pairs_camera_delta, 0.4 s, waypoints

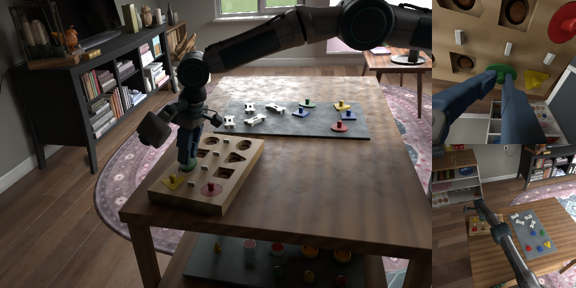R -85 39 926, -14 86 50, -45 39 -80, 15. Base. Camera 529, -8 -88 -47

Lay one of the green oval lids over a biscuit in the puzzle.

position x=-2 y=+3 z=+4 rotation rx=+0.1 ry=+0.9 rz=+0.4 grip=-3 | base forward=+0 left=+0 turn_left=+0.0
